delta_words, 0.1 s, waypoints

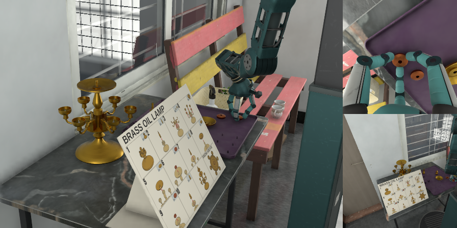R 288 696 1607, 0 100 0, -99 0 -12, 30, tips 0 -23 152, 21 12 152, -20 12 152. Base. Camera 718, 1 40 92, 100 -3 0

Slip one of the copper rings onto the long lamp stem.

R left 81 up 83 near 70 tipaway 14 cw 30 tipleft 17 close 15t500513494i483490491m518490490 B499500500
